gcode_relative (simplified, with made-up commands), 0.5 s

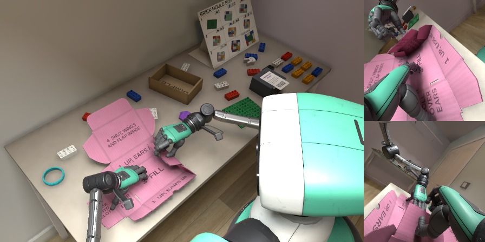R 472 -39 101, 7 64 -77, 9 76 64, 21, tips 17 22 107, 17 72 107, 6 44 74, -10 40 66, -21 39 59. L 486 91 1, 7 0 -100, -13 99 -1, 96, tips 14 31 111, 20 -124 112, 4 -126 111, -13 -125 110, -29 -120 89. Base. Camera 8 378 945, 46 -51 -73, -70 -71 5

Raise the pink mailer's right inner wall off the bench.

T1 G91 G1 X-12.0 Y-54.6 Z47.0 A-11.6 B1.5 C-10.7 S25.8
T1 M100 (thumb) -1.4 -3.9 -1.3
T1 M100 (index) -0.1 3.2 -0.1
